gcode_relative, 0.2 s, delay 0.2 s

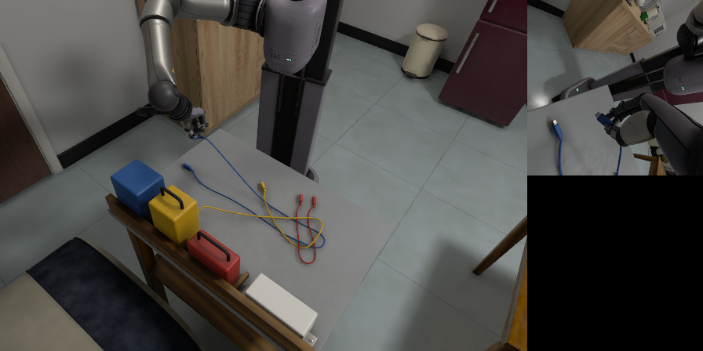R 459 -132 117, 6 20 -98, -100 0 -6, 3, tips 13 36 101, 20 52 107, 5 51 106, -8 34 56. Base. Camera 1119 276 788, -65 -19 -73, -36 93 7

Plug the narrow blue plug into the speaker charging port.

G91 G1 X6.4 Y2.0 Z1.0 A7.3 B-8.7 C6.5 S0.0
